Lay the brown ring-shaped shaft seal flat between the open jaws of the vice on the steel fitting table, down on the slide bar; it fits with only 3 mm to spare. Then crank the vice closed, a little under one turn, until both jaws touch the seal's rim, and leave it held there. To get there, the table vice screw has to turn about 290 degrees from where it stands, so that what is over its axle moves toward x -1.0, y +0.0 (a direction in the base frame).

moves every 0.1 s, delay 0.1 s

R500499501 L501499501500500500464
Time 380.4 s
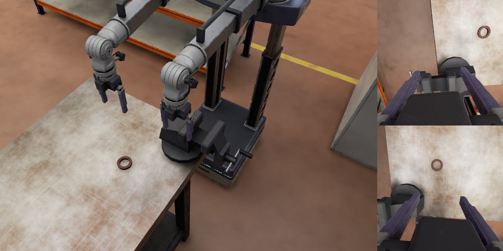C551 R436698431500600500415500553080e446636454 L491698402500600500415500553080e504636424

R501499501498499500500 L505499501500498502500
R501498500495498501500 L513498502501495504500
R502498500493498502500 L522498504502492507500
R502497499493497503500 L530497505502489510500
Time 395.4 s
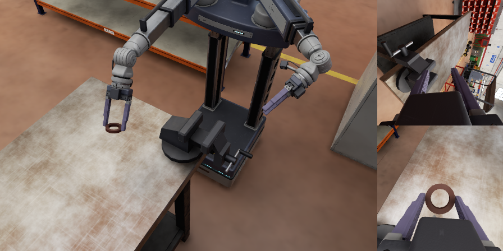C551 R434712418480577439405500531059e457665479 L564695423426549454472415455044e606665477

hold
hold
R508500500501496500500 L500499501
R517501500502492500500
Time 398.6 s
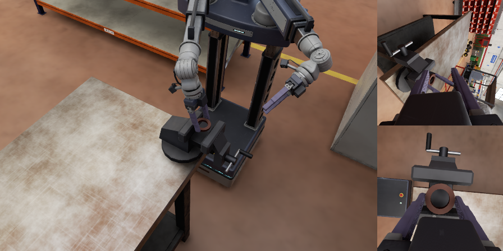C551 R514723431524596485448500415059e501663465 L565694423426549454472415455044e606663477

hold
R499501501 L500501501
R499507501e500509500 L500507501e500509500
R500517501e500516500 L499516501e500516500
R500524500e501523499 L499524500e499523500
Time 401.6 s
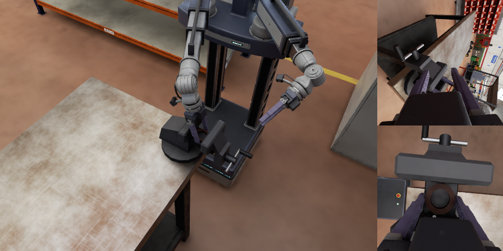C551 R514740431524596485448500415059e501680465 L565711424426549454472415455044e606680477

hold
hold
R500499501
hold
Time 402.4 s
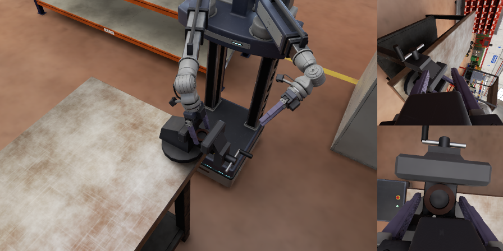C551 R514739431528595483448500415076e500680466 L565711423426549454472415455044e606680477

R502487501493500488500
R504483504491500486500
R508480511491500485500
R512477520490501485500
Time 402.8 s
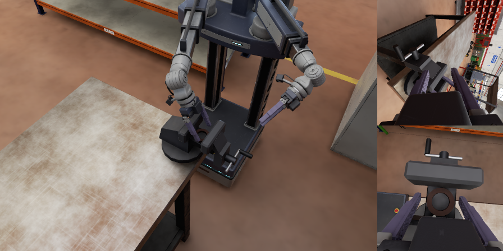C551 R515734431543586474448500415076e494680471 L565711423426549454472415455044e606680477

R520477530491500485500
R526478538493500487500
R530481541494500489500
R532484543495500491500
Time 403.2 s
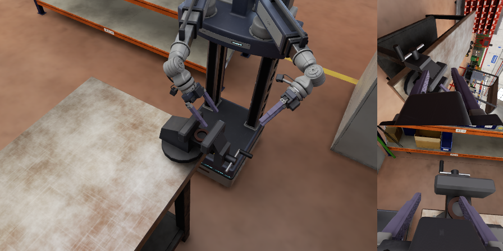C551 R524726444558573464447501415076e492680488 L565711423426549454472415455044e606680477

R532487543497499493500
R531490542497500495500
R529491539497500496500
R527492536497500497500
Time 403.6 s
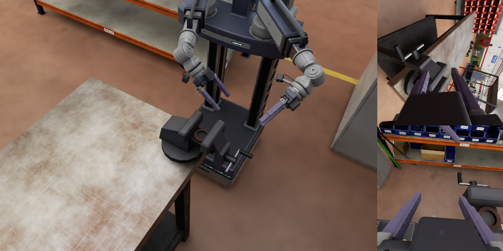C551 R537721461564566461447501415076e499680507 L565711423426549454472415455044e606680477

R522494530498500497500
R518495525498500498500
R513496518
R510496513499499499500
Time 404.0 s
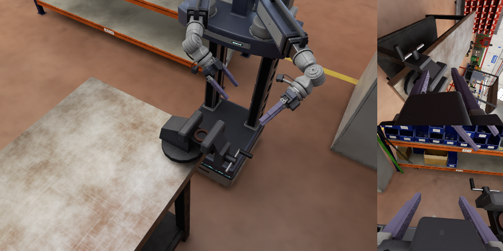C551 R545719472566562459447500415076e506680522 L565711424426549454472415455044e606680477

R505497507
hold
hold
hold
R499501500 L499500500
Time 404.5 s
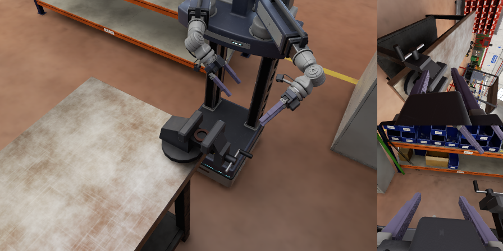C551 R547719475567561459448500415076e508680525 L565711424426549454472415455044e606680477

R499505501e500506500 L499505500e500506500
R500512501e500513501 L499512500e500513501
R499519500e500520500 L499520501e500520501
R499525500e501523499 L499525501e499523500
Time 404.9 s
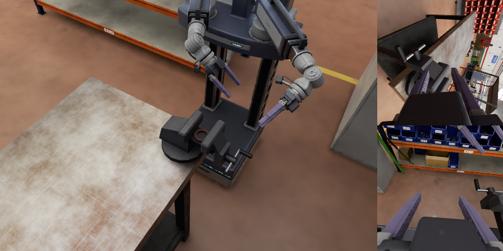C551 R548722475567562459448500415076e508682525 L565714423426549454472415455044e606682477

R499529500e502524499 L499529500e499524500
R500528500e502524499 L500528500e499524499
R500527500e501524499 L500527500e500524500
R499527501499500498500e501524500 L500526501e500524500
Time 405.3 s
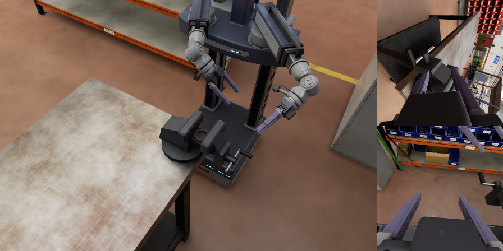C551 R548733475566563459448500415076e508692525 L565725423427551454470416454044e605692477

R499526501e500524500 L499525501e500524500
R499526500e500524500 L499526500e499524500
R499526500e500524500 L499526500e500524500
R499525500e500524500 L500525500e500524500
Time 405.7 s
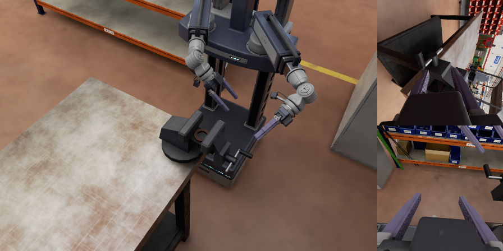C551 R547743475566563459448500415076e508702525 L565735424427551454470416454044e605702477

R500526500e501523500 L500525501e500523500
R500526500e501524500 L499526500e500524500
R500524500e500524501 L499524500e500524500
R499518501e498522502 L499518500e501522501
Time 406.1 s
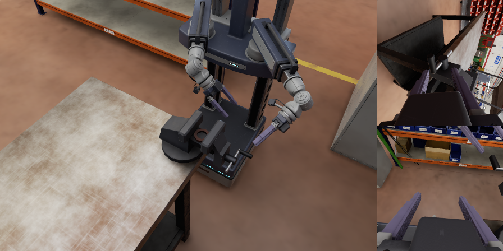C551 R548753475566563459448500415076e509712525 L565745424427551454470416454044e605712477

R499510501e499514502 L500509501e501514502
hold
hold
L499499500
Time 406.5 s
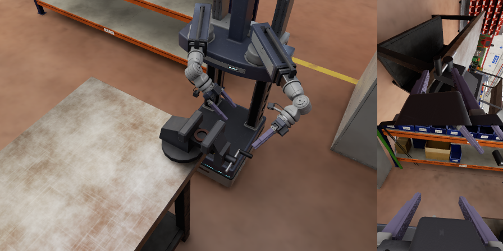C551 R547757475567561459448500415076e508718525 L565749424426549453472415455044e606718477

hold
hold
L495505495503499498500
L489510491505498496500
L484515487507498495500
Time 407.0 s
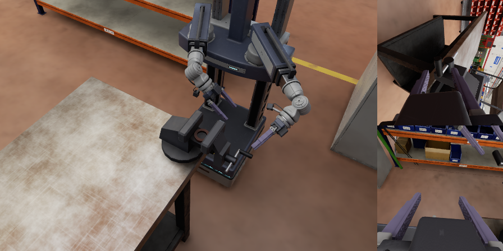C551 R548756475567562459448500415076e508718525 L563750422428552454471417453044e605718477

L483516487508498494500
L485515488507498494500
L489511492505498495471
L492507495504499497500
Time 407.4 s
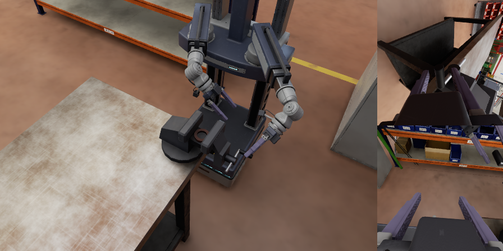C551 R547757475567562459448500415076e508718525 L557757417433561458466424444044e598718469

L495504497503499498500
hold
L499500500
hold
